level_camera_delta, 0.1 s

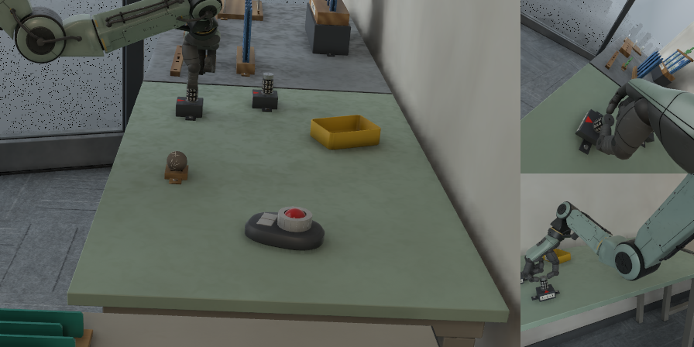R -121 600 1952, 0 100 0, -1 0 100, 14, tips 22 33 128, 25 79 131, 8 54 84, -13 50 75. Camera 1416, 2 38 92, 100 -6 0

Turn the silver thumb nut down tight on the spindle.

R500500500500500500496t487503500i512496500m500500499r500500500
